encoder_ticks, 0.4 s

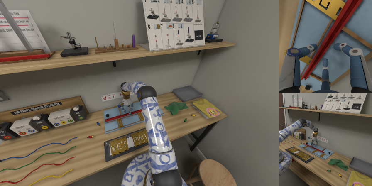R joints 11 53 21 70 -17 69 11, 603 9 895, -15 0 -99, 99 0 -15, 51, tips 0 -34 147, 29 17 147, -29 17 147. Torso joints 540. Base. Camera 21 121 1577, 73 -27 -62, -35 -94 0
2168,2656,2285,2840,1851,2833,2177,51,0,-34,147,29,17,147,-29,17,147,540,0,0,2048

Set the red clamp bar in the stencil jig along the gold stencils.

2168,2669,2280,2853,1847,2802,2177,52,0,-34,147,30,17,147,-29,17,147,540,0,0,2048
